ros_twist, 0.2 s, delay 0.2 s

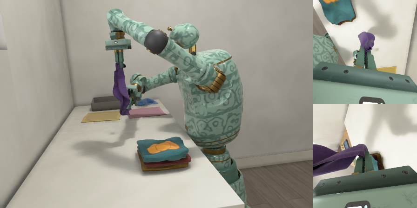R 474 63 980, 38 74 -55, -8 -57 -82, 4. L 490 97 1198, 1 0 -100, 89 -46 0, 5. Base. Camera 506 1372 1282, -13 -97 -22, -99 15 -6

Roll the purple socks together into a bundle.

right_twist: {linear: {x: -0.002, y: 0.001, z: 0.000}, angular: {x: 0.26, y: 0.48, z: -0.41}}
right_gripper: {position: 0.001}
left_twist: {linear: {x: -0.006, y: -0.004, z: -0.007}, angular: {x: 0.00, y: 0.00, z: 0.00}}
left_gripper: {position: 0.000}
cmd_vel: {linear: {x: 0.000, y: 0.000}, angular: {z: 0.00}}
